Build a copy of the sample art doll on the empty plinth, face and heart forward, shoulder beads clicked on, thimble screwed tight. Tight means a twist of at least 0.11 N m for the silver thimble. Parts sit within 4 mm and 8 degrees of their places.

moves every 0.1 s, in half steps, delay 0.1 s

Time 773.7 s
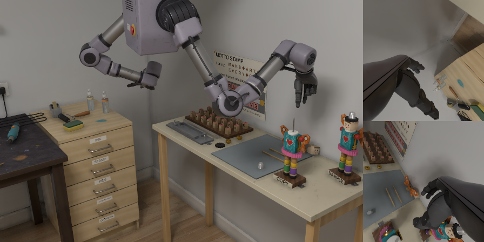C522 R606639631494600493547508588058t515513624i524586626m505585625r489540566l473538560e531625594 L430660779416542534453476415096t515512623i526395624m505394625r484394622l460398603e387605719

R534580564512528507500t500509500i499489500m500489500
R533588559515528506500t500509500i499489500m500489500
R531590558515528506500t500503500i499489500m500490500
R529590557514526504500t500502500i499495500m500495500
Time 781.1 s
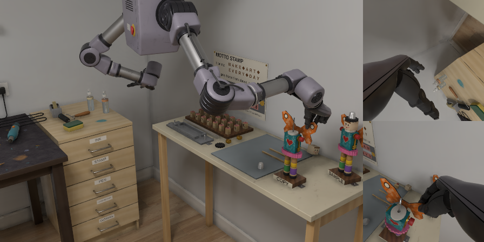C522 R607651601488595528578492562000t515542624i521554625m505553625r488542556l472540551e517604549 L430660778416542534453476415096t515512623i526395624m505394625r484394622l460398603e387605719

R500508500
R500510500
hold
hold
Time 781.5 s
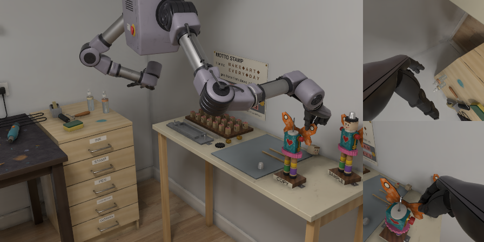C522 R607653601488595528578492562000t515542624i521554625m505553625r488542556l472540551e516605550 L430660778416542534453476415096t515512623i526395624m505394625r484394622l460398603e387605719

hold
hold
R500500500
R500504500
R499512502498498499500t505527487i499485493m500487493r500501500
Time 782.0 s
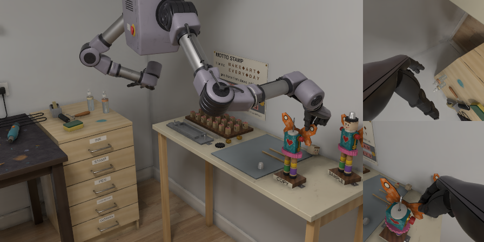C522 R607653601488595528578492562000t515542624i521554625m505553625r488542556l472540551e516605551 L430660778416542534453476415096t515512623i526395624m505394625r484394622l460398603e387605719

R498518503497498498500
R500520504495498497500
R498516503
hold
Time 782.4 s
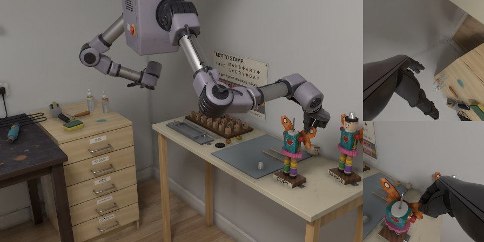C522 R607657602488596526577492563000t515542624i521554625m505553625r488543556l472540551e516608553 L430660778416542534453476415096t515512623i526395624m505394625r484394622l460398603e387605719

R500502500
hold
hold
hold
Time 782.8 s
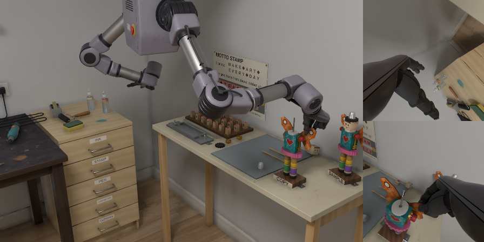C522 R607657602489596526577492563000t515542624i521554625m505553625r488543556l472540551e516609553 L430660778416542534453476415096t515512623i526395624m505394625r484394622l460398603e387605719

Rt502514495i499492497m500493497
Rt499500500i500499500m500499500
Rt500499500i500501500m500501500
hold
Rt500500499i500501499m500501499
Ri500501500m500501500
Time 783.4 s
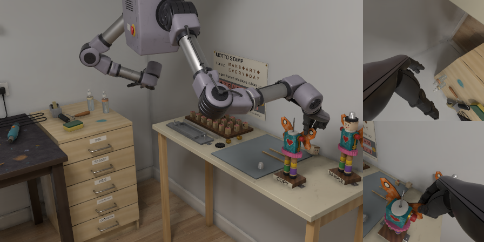C522 R607657602489596526577492563001t515540625i521556625m505554626r488543556l472540551e516609553 L430660778416542534453476415096t515512623i526395624m505394625r484394622l460398603e387605719

Rt500495500i500505500m500505500
Rt500490500i501508500m500508500r500498504l500499504
Rt500488500i501510500m500510500r500497506
R501498498t500490500i501510500m500509500r500497507l500499505
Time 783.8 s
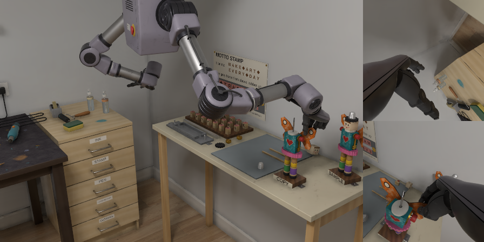C522 R607658602489596526577492563010t515535624i522560625m505559625r488542557l472539552e516609553 L430660778416542534453476415096t515512623i526395624m505394625r484394622l460398603e387605719

R502484497i500505500m500506500r500499506l500499504
R503468490l500499504
R505452487
R506448485
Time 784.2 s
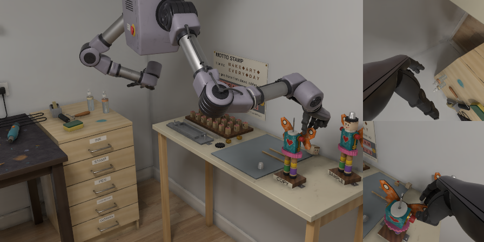C522 R607653601489596526577492563028t515525624i522569625m505568625r489540565l473538559e517604549 L430660779416542534453476415096t515512623i526395624m505394625r484394622l460398603e387605719

R504454489r500500501
R502468492500500500500
R503482495
hold
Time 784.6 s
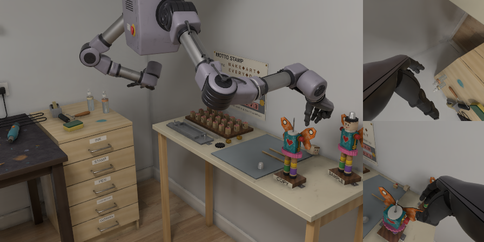C522 R608645599489596525577492563028t515525624i522569625m505568625r489540566l473538559e518597545 L430660778416542534453476415096t515512623i526395624m505394625r484394622l460398603e387605719

R500500500
hold
hold
Rt500496501i500505502m500496498
Rt500485502i502517503m500484486
